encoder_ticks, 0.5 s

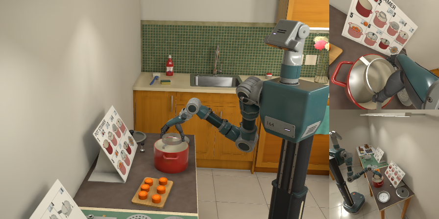R joints -24 11 71 124 26 -85 7, 162 -562 166, 0 0 -100, 50 -87 0, 96, tips 15 -13 122, 21 110 121, 4 107 126, -12 104 122, -28 103 103. Torso joints 875. Base. Camera 1199 650 912, -59 -73 -34, -78 62 2
1778,2171,2860,3456,2344,1080,2123,96,15,-13,122,21,110,121,4,107,126,-12,104,122,-28,103,103,875,0,0,2048

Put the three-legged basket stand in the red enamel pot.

1781,2168,2852,3437,2337,1100,2117,90,14,-6,123,20,104,122,5,97,127,-12,104,122,-28,103,103,875,0,0,2048
